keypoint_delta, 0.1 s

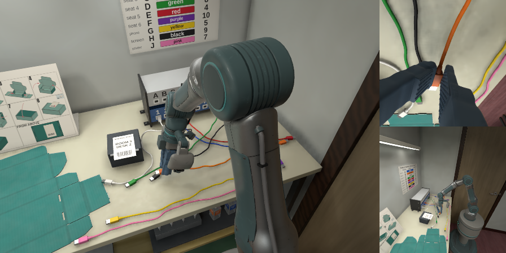R -93 671 529, -22 95 -21, 31 -13 -94, 11. Base. Camera 724, -1 67 75, 100 2 0

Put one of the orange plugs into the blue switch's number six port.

R511482514499499502491500510 B500500500
